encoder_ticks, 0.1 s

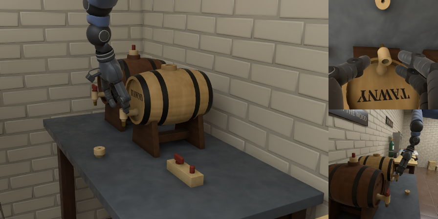R joints 104 -8 -117 113 -52 -18 94, 550 298 183, 25 25 -93, -41 90 14, 48, tips 0 -35 176, 15 37 178, -15 34 178. Torso joints 742. Camera 512 -1017 521, 14 96 -26, 99 -14 1
3232,1955,722,3329,1452,1845,3123,48,0,-35,176,15,37,178,-15,34,178,742

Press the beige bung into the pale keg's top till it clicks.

3228,1944,704,3344,1470,1893,3001,50,0,-37,176,15,36,178,-15,36,178,742
